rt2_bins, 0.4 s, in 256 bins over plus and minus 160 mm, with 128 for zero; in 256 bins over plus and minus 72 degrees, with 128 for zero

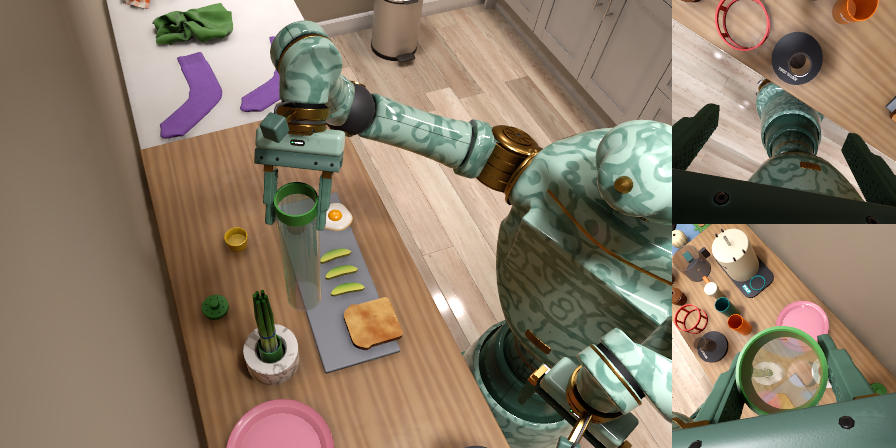R 525 -280 550, 44 40 -80, 66 -75 -1, 59. L 391 132 364, 0 0 -100, 0 -100 0, 110. Base. Camera 799 119 1196, -39 -44 -81, -76 65 1

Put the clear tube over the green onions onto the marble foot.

0 156 85 126 129 128 112 132 128 128 128 128 128 128 0 128 128 128
